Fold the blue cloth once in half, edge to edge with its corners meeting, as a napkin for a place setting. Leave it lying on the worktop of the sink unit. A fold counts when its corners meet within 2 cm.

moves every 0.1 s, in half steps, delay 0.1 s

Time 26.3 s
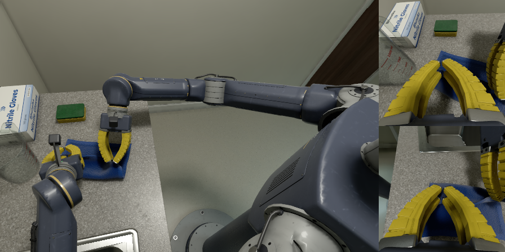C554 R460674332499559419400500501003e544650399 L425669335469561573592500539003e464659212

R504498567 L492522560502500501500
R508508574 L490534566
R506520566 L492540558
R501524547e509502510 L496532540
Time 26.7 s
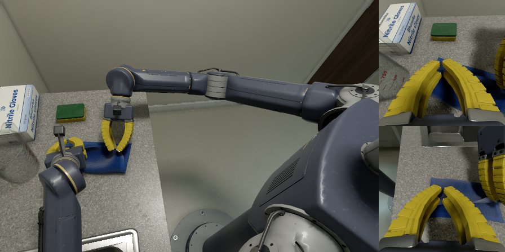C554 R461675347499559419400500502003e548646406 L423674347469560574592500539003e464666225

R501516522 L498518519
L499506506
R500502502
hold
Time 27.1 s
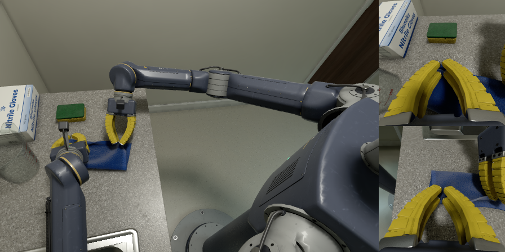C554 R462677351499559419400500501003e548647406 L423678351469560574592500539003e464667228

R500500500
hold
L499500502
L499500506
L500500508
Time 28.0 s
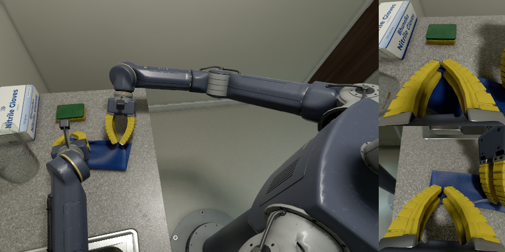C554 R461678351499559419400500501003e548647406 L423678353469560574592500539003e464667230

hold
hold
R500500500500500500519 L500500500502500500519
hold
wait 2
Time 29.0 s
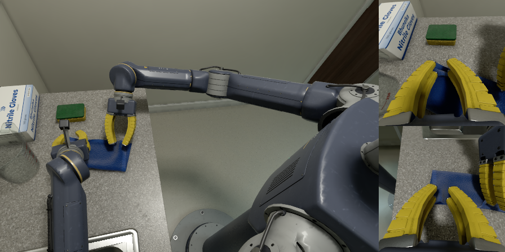C554 R461678351499559419400500501024e548647406 L423678353469559574592500539024e464668230

R500490502 L500490500
R499472506 L500470502
R499450513 L503450497
R501432520 L506434490
R501426531500500500526 L511426479500500500526
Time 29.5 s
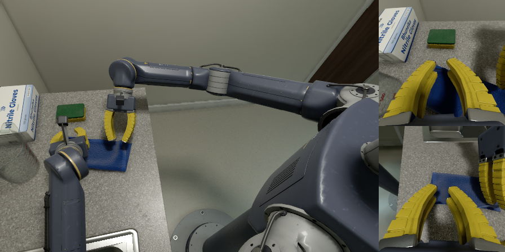C554 R461670353499559419400500501024e548642409 L423670353469559574592500539024e461663230

R500428541 L517426467
R502434549500500500540 L520434454500500500540
R501442553500500500540 L521442443500500500540
R500454549500500498531 L521454443500502500540
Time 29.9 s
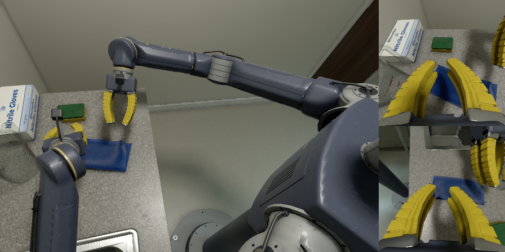C554 R462655362498559420400500502041e548632415 L427655345468559574592500539029e457655222

R500468541e499474511 L517468453500502500530
R500482527 L511482470
R501492512 L505492486
hold
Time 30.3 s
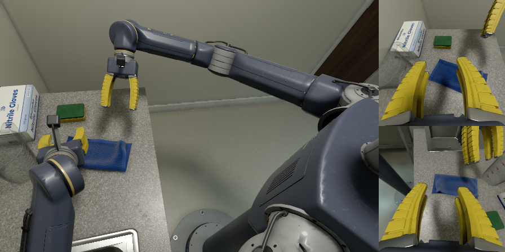C554 R462649370499559419400500502066e548628417 L430649336469559574592500539066e457651215

hold
hold
R499510488500500500493 L493510512500500500494
R500522473500500500460 L486522526500500500465
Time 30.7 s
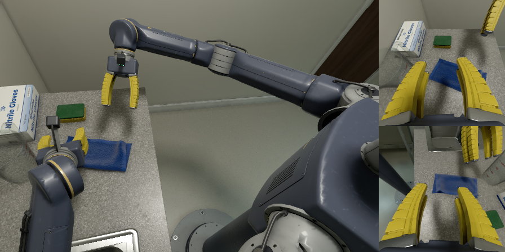C554 R462649369499559419400500502066e548628417 L429649336469559574592500539066e457652215

R498536459500500500460 L479534540
R499542453500500502460 L477542549500498500460
R501548452 L476548551500498500460
R499552455498500500460 L477552547500500500460
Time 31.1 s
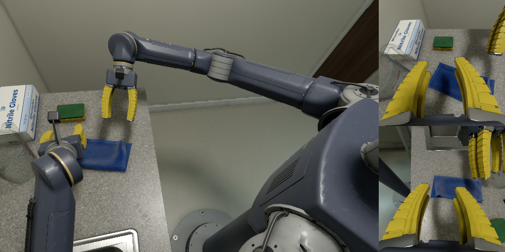C554 R462658360499559420400500501044e548636413 L425658346469559574592500539046e458657225

R500558457498500500463 L478558543500500500469
R499560463500500500500 L480560536
R500552475 L488554526
R500542484 L492544516
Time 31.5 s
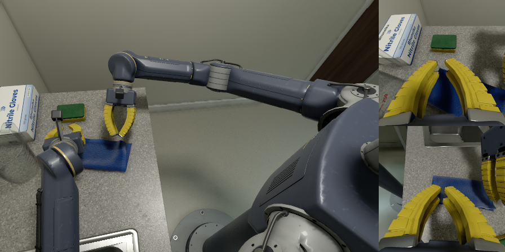C554 R461670352499559419400500501006e548643408 L420670354469559574592500539016e460663232

R502536491 L496534507
R504532499e506522490 L499530502
R506528501 L500528500
R508524500 L500524500
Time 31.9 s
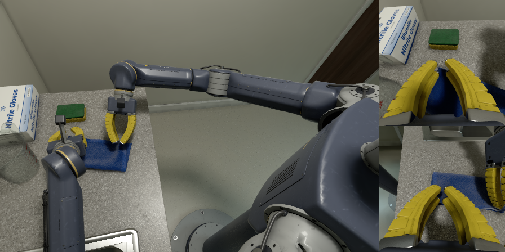C554 R462677351499559419400500501006e549647406 L420677355469559574592500539016e463667232

R509518502 L500518500
R508516500 L500516500
R508510500 L500512500
R506504501
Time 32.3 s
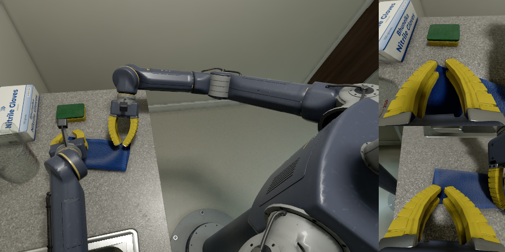C554 R464680351499559419400500502006e551649407 L420680355469559574592500539016e464668232

hold
R500502500
hold
hold
R500482502 L501482498
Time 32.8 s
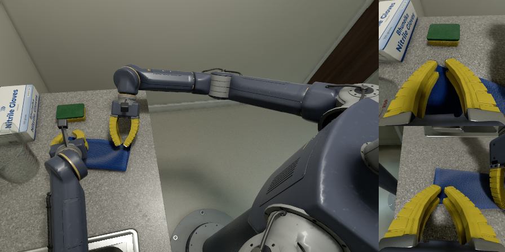C554 R464680351499559419400500502006e551650407 L420680355468559574592500539016e464668232

R501458504500500500504 L501460496500500500503
R500434510 L504436491
R500424518500500500539 L508422484500500500533
R501420531 L512418472
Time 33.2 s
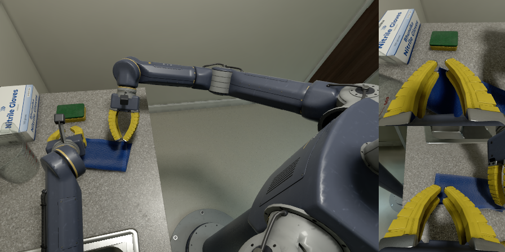C554 R464668353498559419400500502012e550644411 L421668353468559574592500539020e460663231

R502424541500500500540 L516424463500500500540e481464472
R501432553500500500540 L521432452500500500538e486466460
R500440560498500500532 L523440445e490466453
R501454553 L521454450
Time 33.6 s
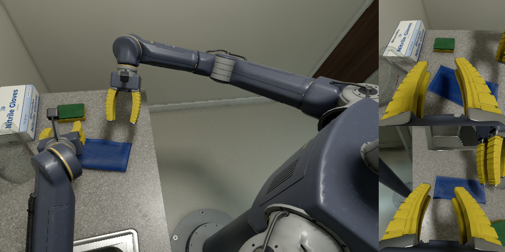C554 R465653364498559419400499502065e551634417 L425653343468559574592500540071e457655222

R500470543 L517472461
R500486525 L509488479
L502496493
R500500498
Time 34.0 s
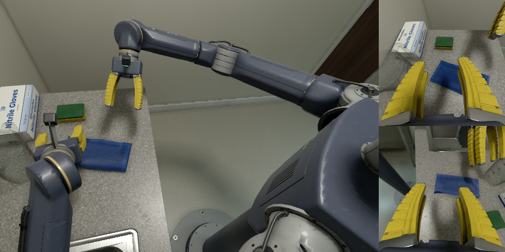C554 R465649370498559419400499502071e551630419 L427649338468559574592500540071e457652217

hold
hold
hold
hold
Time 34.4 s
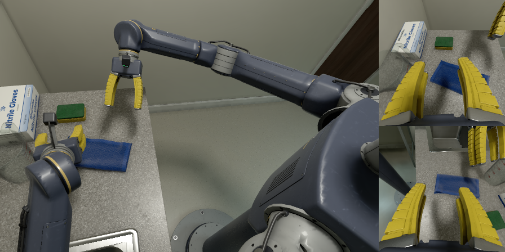C554 R465649370498559419400499502071e551629419 L427649338468559574592500540071e457652217

hold
hold
hold
hold
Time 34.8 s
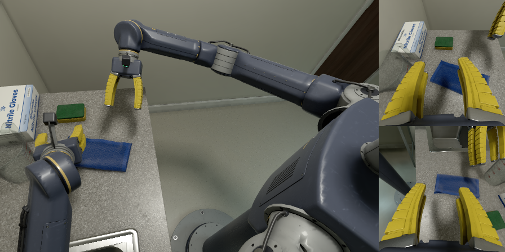C554 R465649370498559419400499502071e551629419 L427649338468559574592500540071e457652217

hold
hold
hold
hold
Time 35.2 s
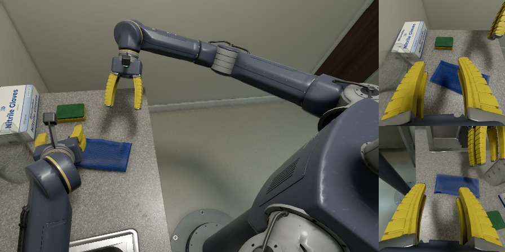C554 R465649370498559419400499502071e551630419 L427649338468559574592500540071e457652217

done
